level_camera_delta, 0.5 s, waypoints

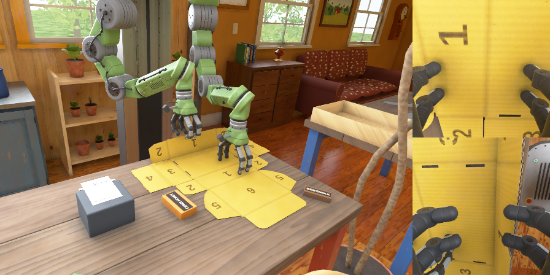R -46 449 981, 10 99 -13, -60 16 79, 47, tips 18 -32 130, 18 32 131, -18 32 131, -18 -32 130. L 139 521 927, 0 100 -1, -59 1 81, 97, tips 18 57 146, 18 -56 146, -18 -56 146, -18 60 145. Base. Camera 538, 3 41 91, 100 -7 0

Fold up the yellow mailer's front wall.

R444509509499500505499t500500500i500500500m500500500r500500500 L494496509501498500499t500499501i500500501m500500501r500496502 B500500500
